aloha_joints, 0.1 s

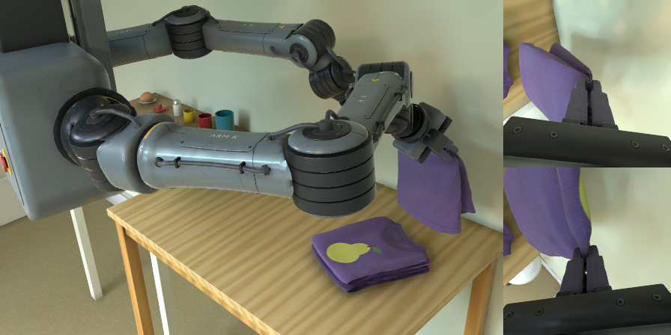R joints 107 66 -104 107 -48 -26 -142, 643 -357 277, 78 0 -63, 62 -9 78, 8. L joints 98 -18 -94 51 -59 -31 53, 663 -213 278, 76 -18 -63, 62 -9 78, 8. Torso joints 526. Base. Camera -162 -980 777, 45 76 -47, 85 -53 -5
[1.713, -0.314, -1.645, 0.898, -1.023, -0.549, 0.921, 0.09, 1.861, 1.151, -1.822, 1.871, -0.836, -0.448, -2.474, 0.09, 0.526, 0.000, 0.000, 0.000]

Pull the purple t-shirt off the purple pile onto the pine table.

[1.712, -0.336, -1.653, 0.836, -0.994, -0.529, 0.881, 0.08, 1.851, 1.137, -1.819, 1.832, -0.808, -0.431, -2.505, 0.07, 0.526, 0.000, 0.000, 0.000]
